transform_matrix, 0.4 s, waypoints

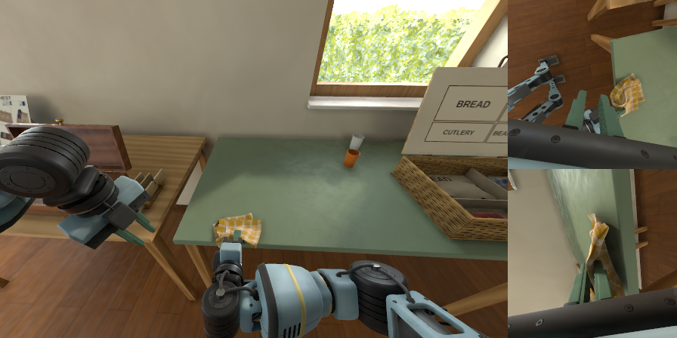R 460 68 59, 92 0 -38, -38 0 -92, 8. L 373 249 207, 10 -14 -98, 90 -40 15, 20. Base. Head 3 39. Camera 192 4 541, 78 4 -63, 5 -100 0
right matrix: -0.001 -0.381 0.924 0.460 -1.000 -0.002 -0.002 0.068 0.003 -0.924 -0.381 0.059; gripper: 0.008
left matrix: 0.416 0.904 0.097 0.373 0.905 -0.400 -0.144 0.249 -0.091 0.148 -0.985 0.207; gripper: 0.020
base: 0.000 0.000 0.000
head: 0.050 0.680

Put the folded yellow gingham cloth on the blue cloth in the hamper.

right matrix: 0.002 -0.601 0.799 0.467 -1.000 -0.007 -0.003 0.060 0.007 -0.799 -0.601 0.094; gripper: 0.000
left matrix: 0.416 0.904 0.098 0.373 0.905 -0.400 -0.143 0.249 -0.090 0.148 -0.985 0.207
